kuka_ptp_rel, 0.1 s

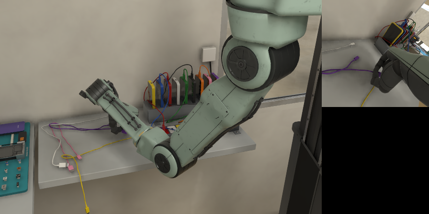R joints 47 27 83 -37 -98 79, 411 -524 872, 9 -8 -99, -68 -74 0, 0, tips 23 48 129, 26 63 131, 8 54 75, -14 52 67. Torso joints 645. Camera 285 672 1612, -2 -88 -47, -100 2 -1

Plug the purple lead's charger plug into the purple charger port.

PTP_REL {A1 -2.01, A2 -0.36, A3 0.66, A4 -0.79, A5 -1.95, A6 2.93}
